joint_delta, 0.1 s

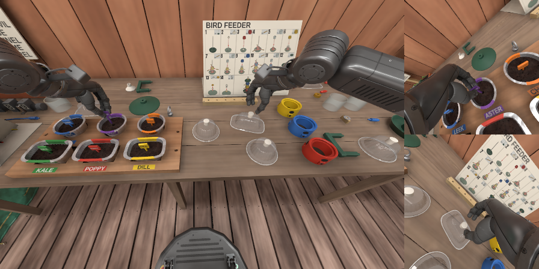R joints 116 56 -90 111 76 -72 47, 544 -208 92, 0 0 -100, 98 20 0, 32, tips 15 23 124, 24 70 125, 7 71 125, -10 40 66, -21 39 59. L joints 113 68 -84 114 75 -77 45, 521 298 100, 0 0 -100, -100 4 0, 1, tips 15 -38 124, 24 -55 126, 7 -53 126, -10 -43 56, -22 -42 51. Torso joints 162. Base. Camera 175 -4 395, 63 -4 -77, -4 -100 1

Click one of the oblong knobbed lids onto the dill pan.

R500500500500500500500501t500500500i500500500m500500500r500500500l500500500 L481513497507492536484499t501489496i499506498m499507497r500501500l501500501 B500500500
